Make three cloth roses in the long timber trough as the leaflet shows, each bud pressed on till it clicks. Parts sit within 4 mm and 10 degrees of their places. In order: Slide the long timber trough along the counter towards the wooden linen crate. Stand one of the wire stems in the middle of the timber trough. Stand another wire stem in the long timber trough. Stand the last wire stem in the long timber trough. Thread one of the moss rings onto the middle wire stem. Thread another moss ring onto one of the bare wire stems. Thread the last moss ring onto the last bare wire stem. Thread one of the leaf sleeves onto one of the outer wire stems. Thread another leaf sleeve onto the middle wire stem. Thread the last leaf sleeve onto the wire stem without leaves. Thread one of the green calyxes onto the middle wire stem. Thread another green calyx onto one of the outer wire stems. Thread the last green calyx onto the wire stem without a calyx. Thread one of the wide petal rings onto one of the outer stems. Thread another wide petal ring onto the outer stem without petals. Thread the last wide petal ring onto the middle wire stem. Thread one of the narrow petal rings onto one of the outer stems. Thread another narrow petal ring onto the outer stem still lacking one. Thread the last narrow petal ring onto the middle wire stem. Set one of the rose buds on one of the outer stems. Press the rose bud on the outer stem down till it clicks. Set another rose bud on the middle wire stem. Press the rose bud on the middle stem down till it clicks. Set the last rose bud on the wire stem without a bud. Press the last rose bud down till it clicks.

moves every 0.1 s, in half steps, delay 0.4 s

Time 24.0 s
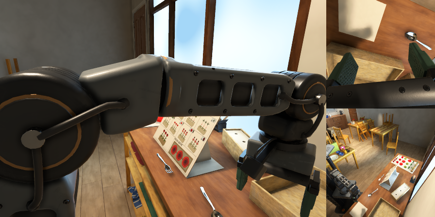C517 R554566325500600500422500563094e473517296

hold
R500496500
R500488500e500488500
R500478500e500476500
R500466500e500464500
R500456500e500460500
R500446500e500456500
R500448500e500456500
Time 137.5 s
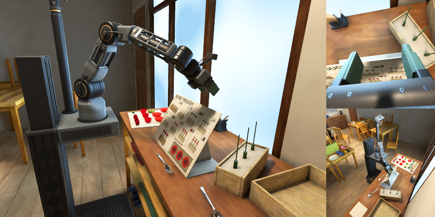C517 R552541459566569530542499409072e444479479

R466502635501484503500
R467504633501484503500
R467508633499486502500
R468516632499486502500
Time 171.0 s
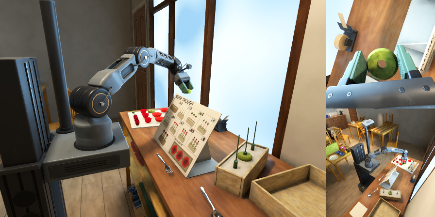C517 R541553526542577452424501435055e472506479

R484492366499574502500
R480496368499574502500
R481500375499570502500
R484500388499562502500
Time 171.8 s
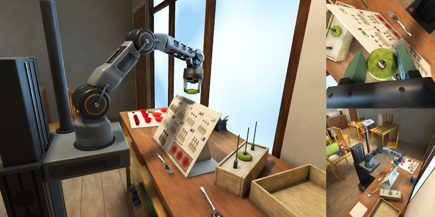C517 R537546473479577439405500532055e479489455

hold
hold
B499500500
B492500500
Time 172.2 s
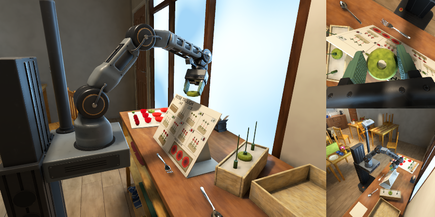C517 R536546465470577443412500547055e479487451

B480500500
R496498498 B465500500
B453500501
B443500501
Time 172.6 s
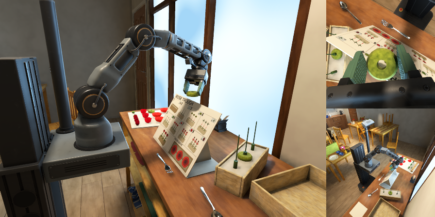C517 R535546465470577443412500547055e478487450

B438500501
B437500500
B441500500
B448500500
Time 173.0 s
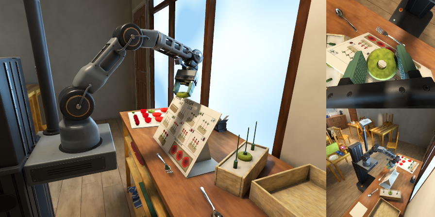C517 R518546458470577443412500547055e461487444

B458500500
B471500500
B485500500
B496500494
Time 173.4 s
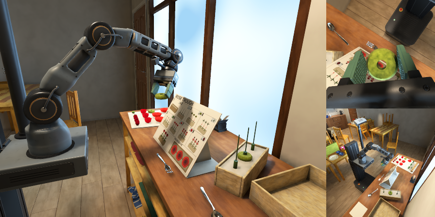C517 R494546450470577443411500546055e438487435

B500500482
R503500499 B501500465
B500500450
R502500496 B500500439
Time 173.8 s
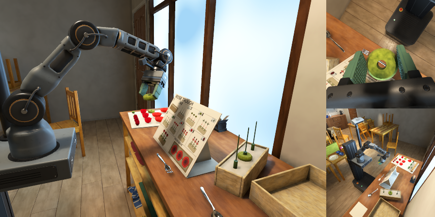C517 R487546447470577443411500546055e431487433

B500500431
B501500426
B501500423
R500500498 B500500426
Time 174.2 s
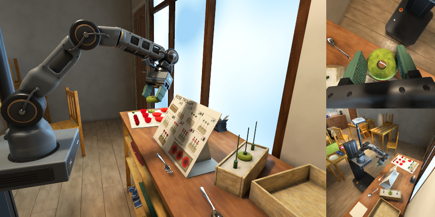C517 R492546431463577448418500558055e435487424

B500500432
B500500441
R500500502 B500500453
B500500467
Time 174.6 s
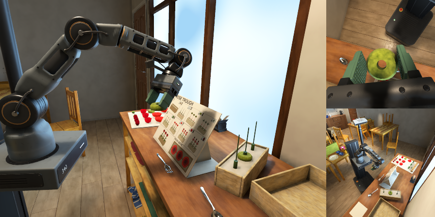C517 R497546404453577457433500574055e439487410

B500500483
R500500502 B505500495
R500500504 B518500501
B534500502
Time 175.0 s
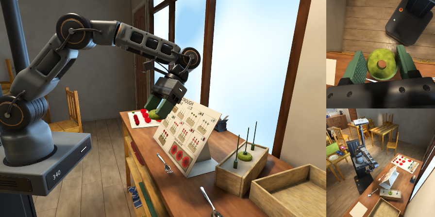C517 R496546388447577464443500582055e439487402

B544500501
B544500500
B535500500
B519500501
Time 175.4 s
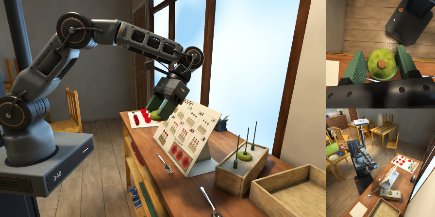C517 R502546385447577464444500583055e446487399

B509500506
B508500518
B515501534
R506502502 B522501549
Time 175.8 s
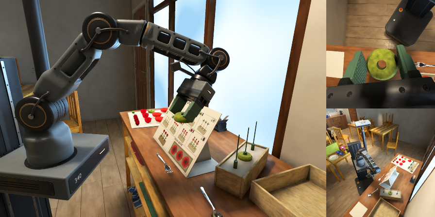C517 R517546383446577465445500583055e460487397

B528502559
R500500502 B532502567
B534502573
B536503575
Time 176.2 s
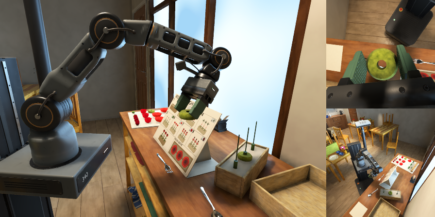C517 R523546393450577460438500578055e466487403

B535503574
B533502568
B529502559
B525501550
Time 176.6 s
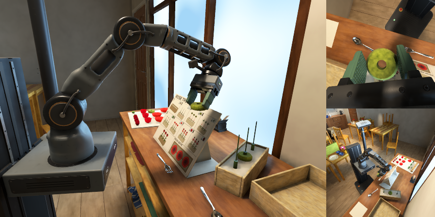C517 R535546420459577451423500564055e477487417

B519501538
B511501523
R499498497
R500498496
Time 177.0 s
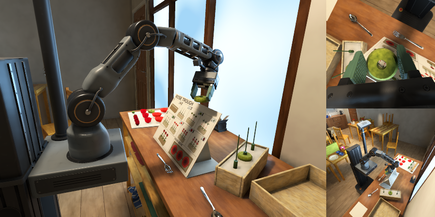C517 R541546445469577444413500548055e485487431

hold
hold
hold
hold
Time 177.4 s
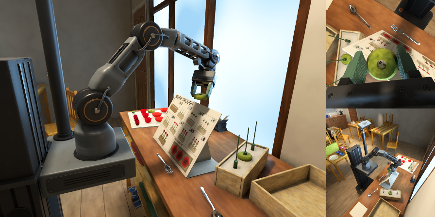C517 R542546450471577443411500545055e486487435

hold
R511500497506516497500 B500500500
R523502494515534490500
R540504490522554485500
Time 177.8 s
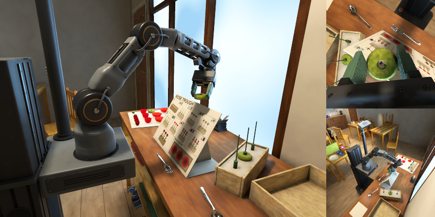C517 R542546450471577443411500545055e486487435

R548504487525566479500
R553504486523574474500
R556504485518576471500
R559506484512578473500
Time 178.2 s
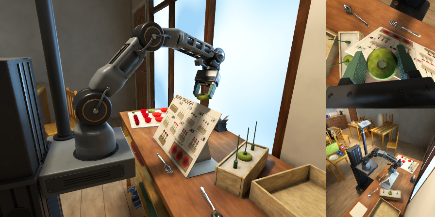C517 R547546449465583457423500563055e490489432

R561508483509578475500
R562512481502578479500
R562512481501580482500
R563514480499582488500
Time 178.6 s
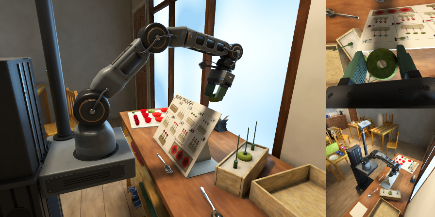C517 R558547446467594488467500594055e494490424

R562516477498582495500
R562520479501580503500
R561524480507580508500
R560528482515580515500
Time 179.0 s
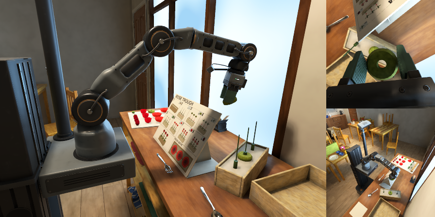C517 R571550442478597506525500597055e499494420

R560530482522578519500
R558532486529574518500
R557532487533574515500
R557532492535572510500
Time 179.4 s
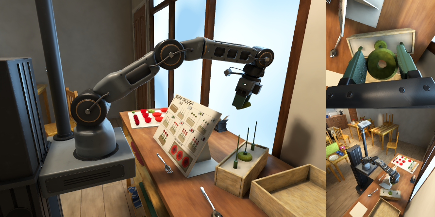C517 R582554438481596519569500572055e506503417

R556530496535568507500
R548526503528554504500
R534522509519536499500
R518514509508518498500
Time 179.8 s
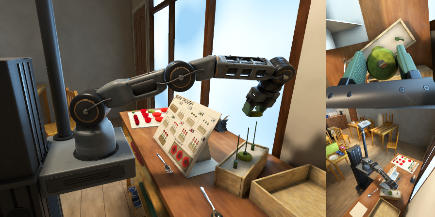C517 R595561435489585551598500520055e516521408

hold
R502500501500502500500
hold
hold
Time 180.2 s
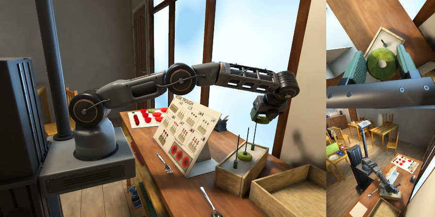C517 R603566436505577564600501492055e516521405

R499498522
R503500545
R504506556
R504518552501498498500
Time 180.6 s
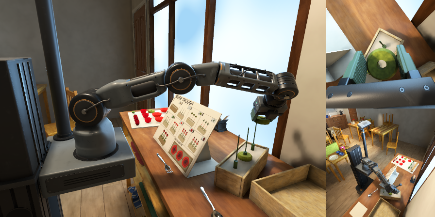C517 R603566436505577564600501491055e516521405

R503534531
R502548513
R500560500
R500568500
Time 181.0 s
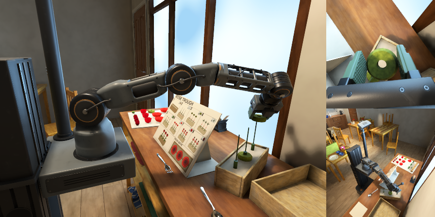C517 R604568446505577564600500492055e516523410

R500574500
R500576500
R501566498498502499500
R501550498
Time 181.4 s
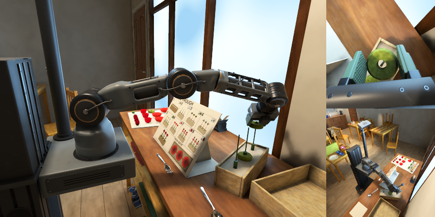C517 R604579448505576564600500492055e517527411

R500528500
hold
hold
hold
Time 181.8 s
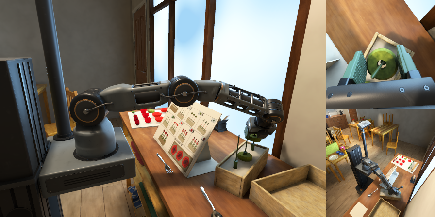C517 R604593447506577564600500492055e519534411

R500502500
R500506500
R499510502
R500510500
R500510500
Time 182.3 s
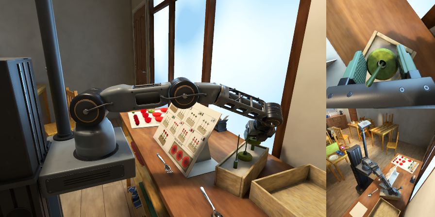C517 R604594448506577564600499491055e519534411

R500510500
R500510500
R500512500
R500512500
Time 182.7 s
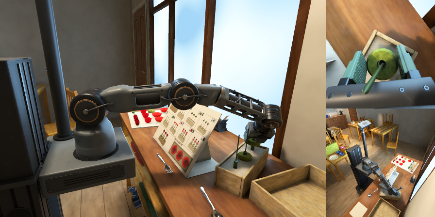C517 R604597448506577564600499491055e519536411

R500512500
R500510500
R500510500
R500510500
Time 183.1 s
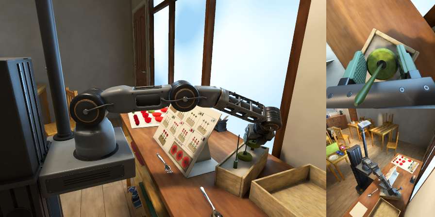C517 R604599448506577564600499491055e519537411

R500512500
R500512500
R500510500
R500506500500500500510
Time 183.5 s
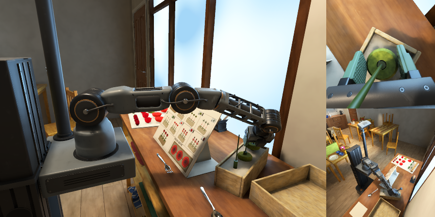C517 R604601448506577564600499491055e519539411

R500504500
hold
hold
hold
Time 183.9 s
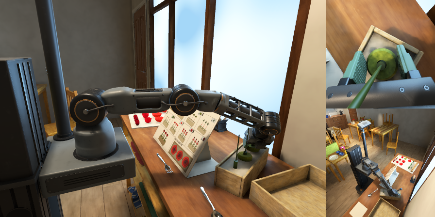C517 R604603448506577564600499492055e519541411

hold
hold
hold
R499476493
